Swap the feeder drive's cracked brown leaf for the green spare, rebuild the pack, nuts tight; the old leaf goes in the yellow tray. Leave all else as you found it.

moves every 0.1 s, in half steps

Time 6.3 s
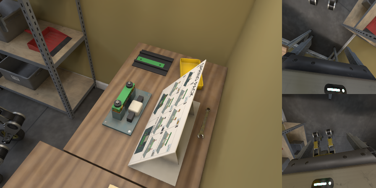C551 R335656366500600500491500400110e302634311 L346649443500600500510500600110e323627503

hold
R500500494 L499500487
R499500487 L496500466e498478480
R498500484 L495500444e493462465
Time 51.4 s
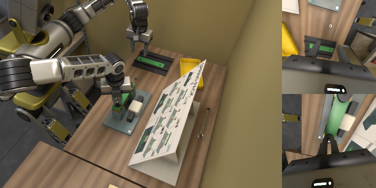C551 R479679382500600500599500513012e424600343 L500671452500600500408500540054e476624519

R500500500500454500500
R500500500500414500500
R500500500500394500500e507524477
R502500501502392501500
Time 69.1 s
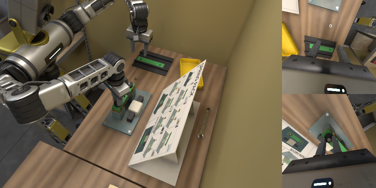C551 R479678382500600500444500583021e428615332 L500671452500600500408500540054e476624519

R500500500500616500500
R500500500498616499500
R500500500498616499500
R500500500500616500500
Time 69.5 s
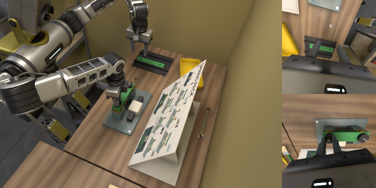C551 R479678382500600500528500596021e426609335 L500671452500600500408500540054e476624519

R500500500500616500500e490470520
R500500500500616500500
R500498500500616500500
R500500500500616500500
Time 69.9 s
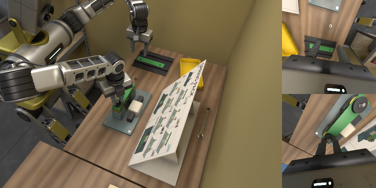C551 R479678382500600500592500540021e425603340 L500671452500600500408500540054e476624519

R500500500500616500500e491466533
R500500500500590500500
R500498500500544500500
R500500500499510502479
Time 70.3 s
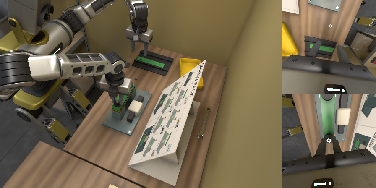C551 R479678383500600500598500478021e423598345 L500670452500600500408500540054e476623519

hold
R500500500
hold
R500500500501474498500
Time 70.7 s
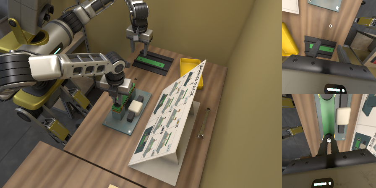C551 R479678382499600500598501479012e423598345 L500671452500600500408500540054e476623519

R500500500501428498500
R500500500500396500500
R500500500500386500500
R500500500500384500500
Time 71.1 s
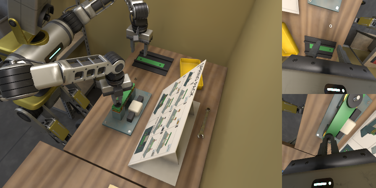C551 R479678382500600500590500545012e425603339 L500671452500600500408500540054e476623519

R502500501500384500500
R502500501502384501500
R502500501502384501500e507526483
R502500501500384500500
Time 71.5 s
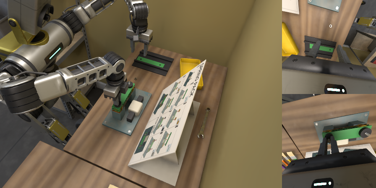C551 R479678382499600500534500594012e427609335 L500670452500600500408500540054e476624519

R502500501501384498500
R502500501503384499500
R502500501502384501500e506522490
R502500501500384500500
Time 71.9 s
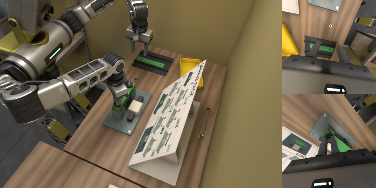C551 R479678382500600500440500580012e428615332 L500670452500600500408500540054e476624519

R501500503500384500500
R501500503502384501500
R501500503502384501500e505520493
R501500503502384501500
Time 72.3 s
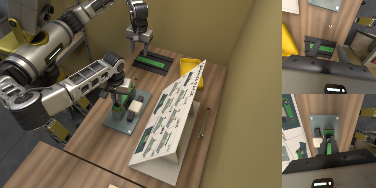C551 R479678382500600499400500506012e430620330 L500671452500600500408500540054e476624519

R501500503502384501500
R501500503502384501500
R499500502502384501500e504516495
R499500502502384501500
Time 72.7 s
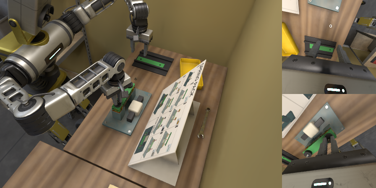C551 R479678382500600500431500428012e431624329 L500670452500600500408500540054e476624519

R499500502500384500500
R499500502500384500500
R499500502500382500500e503510499
R499500502502408501500
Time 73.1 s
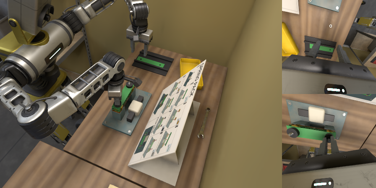C551 R479678382500600500511500401012e432628328 L500671452500600500408500540054e476624519

R499500502502456501500
hold
R499500502500500500500
hold
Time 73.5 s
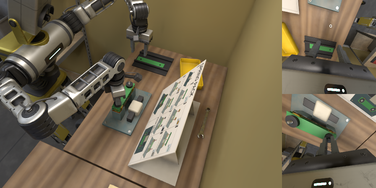C551 R479678382500600500530500405012e432628328 L500671452500600500408500540054e476624519

R499500502500500500514
R500500500500500500509
R500500500
hold
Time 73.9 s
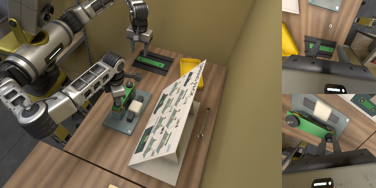C551 R479678382500600500530500405021e432628328 L500671452500600500408500540054e476624519

R500500500500526500500
R500500500500572500500
R500500500500604500500
R500500500500616500500
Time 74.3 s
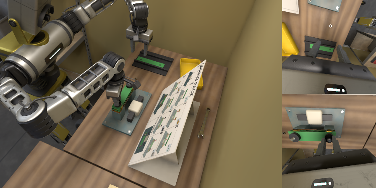C551 R479678382500600500474500403021e431627328 L500671452500600500408500540054e476624519

R500500500500616500500e494478504
R500500500500616500500
R500500500500616500500
R500500500500616500500
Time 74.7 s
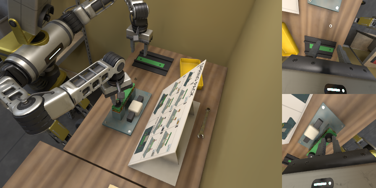C551 R479678382500600500409500458021e430623329 L500671452500600500408500540054e476624519

R500500500500616500500e493476506
R500500500500616500500
R500500500500616500500
R500500500500616500500
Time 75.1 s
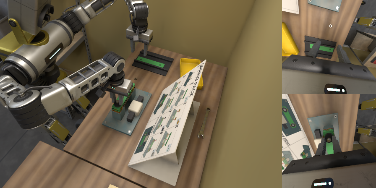C551 R479678382500600500409500542021e429619330 L500670452500600500408500540054e476624519

R500500500500616500500e494474510
R500498500500616500500
R500498500500616500500
R500500500500616500500
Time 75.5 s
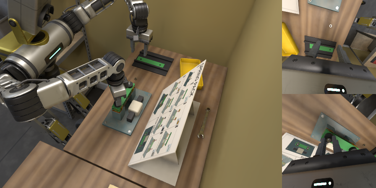C551 R479678382500600500464500593021e428614332 L500671452500600500408500540054e476624519

R500500500498616499500e491470516
R500500500500616500500
R500500500500616500500
R500500500500616500500e491470522
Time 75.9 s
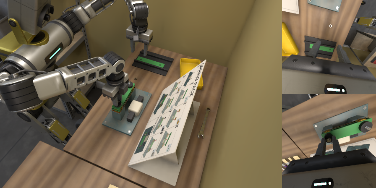C551 R479678382500600500557500582021e426608336 L500671452500600500408500540054e476624519

R500500500500616500500
R500500500500616500500
R500500500500616500500
R500498500499616502500
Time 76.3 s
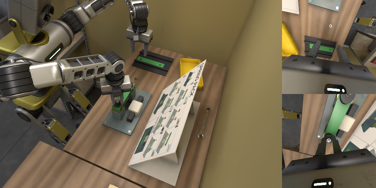C551 R479678382500600500600500509021e424601341 L500671452500600500408500540054e476624519

R500500500499590502500
R500500500500544500500
R500500500500512500479
hold
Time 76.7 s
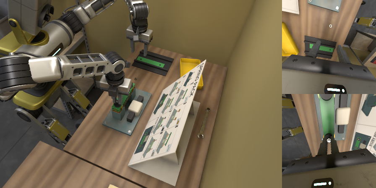C551 R479678382500600500598500478012e423599344 L500670452500600500408500540054e476624519

hold
hold
R500500500500474500500
R500500500500428500500
R500500500500396500500e507522477
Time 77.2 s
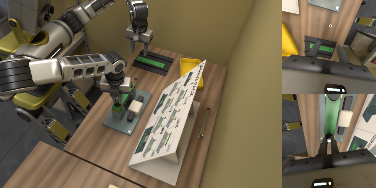C551 R479678382500600500600500503012e424601342 L500671452500600500408500540054e476624519

R500500500500388500500
R500500500500388500500
R502500501502388501500
R502500501502388501500
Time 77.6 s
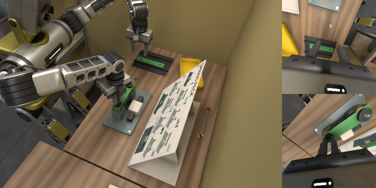C551 R479678382499600500564501576012e426607337 L500670452500600500408500540054e476624519

R502500501503386499500e505524483
R502500501503386499500
R502500501501388498500
R502500501501388498500
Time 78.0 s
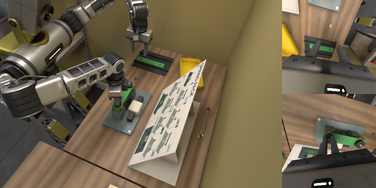C551 R479678382500600500485500599012e427612333 L500671452500600500408500540054e476624519

R502500501500386500500
R502500501500386500500e507520492
R501500503502386501500
R501500503502388501500
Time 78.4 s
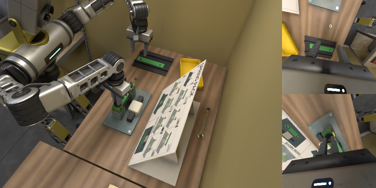C551 R479678382500600499416500554012e429617331 L500670452500600500408500540054e476623519

R501500503502388501500
R501500503502386501500e506518496
R501500503502386501500
R501500503502386501500
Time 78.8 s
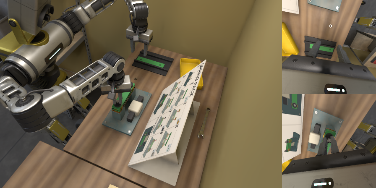C551 R479678382500600499404500472012e430622330 L500671452500600500408500540054e476624519

R501500503502386501500
R499500502502388501500e503514497
R499500502502388501500
R499500502500386500500
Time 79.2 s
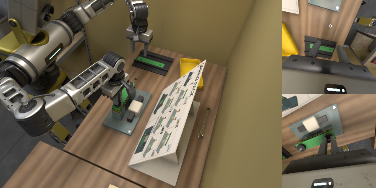C551 R479678382500600500457500410012e431626329 L500671452500600500408500540054e476624519

R499500502500386500500
R499500502500386500500
R500500500500388500500e503510499
R500492500500412500500
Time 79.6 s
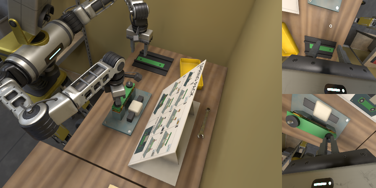C551 R479678382500600500540500408012e432630328 L500671452500600500408500540054e476624519

R500478500500458500500
R500476500
R500486500500498500500
hold
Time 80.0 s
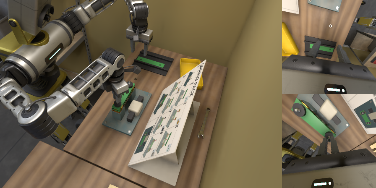C551 R479674382500600500557500418012e432628328 L500670452500600500408500540054e476624519

hold
R494494493500508500500
R488488487500516500500
R483488478500518500500
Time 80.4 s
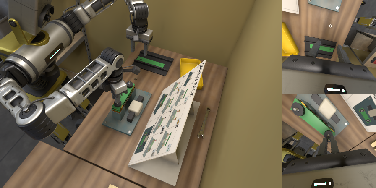C551 R478672381500600500552500415012e431628327 L500671452500600500408500540054e476624519

R481496473500520500500
R475504466499524502500
R471510460499528502500
R469518455500532500500
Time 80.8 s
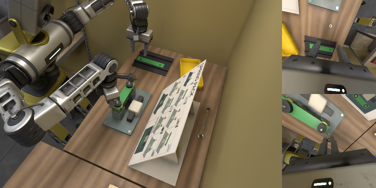C551 R473673374500600500536500407012e424628321 L500671452500600500408500540054e476624519

R466526452500536500500
R463538448500542500500e447512459
R461550447500548500500
R464562451499550502500
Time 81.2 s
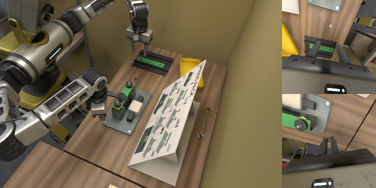C551 R465681363500600500505500400012e413632312 L500670452500600500408500540054e476624519

R470572457499550502500
R478576469500548500500
R484572481500544500500
R490564487500536500500
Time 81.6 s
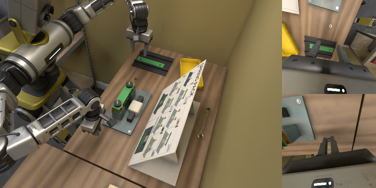C551 R459697356500600500470500405012e406639307 L500670452500600500408500540054e476624519

R494554493500528500500
R499538497500516500500
R500526500500506500500
R500512500
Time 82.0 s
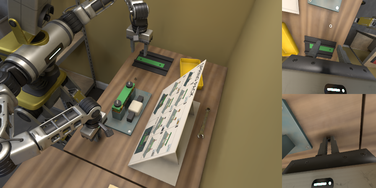C551 R459706355499600500457500410012e406643307 L500671452500600500408500540054e476624519

R500504500500500500515
R500500500500500500514
hold
hold
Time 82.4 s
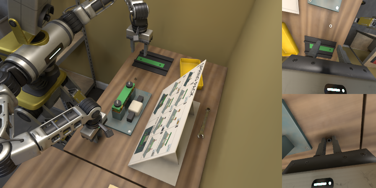C551 R459706355500600500457500410020e406643307 L500671452500600500408500540054e476624519

hold
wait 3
R500498500
R500486500
R502472501500502500528e496482498
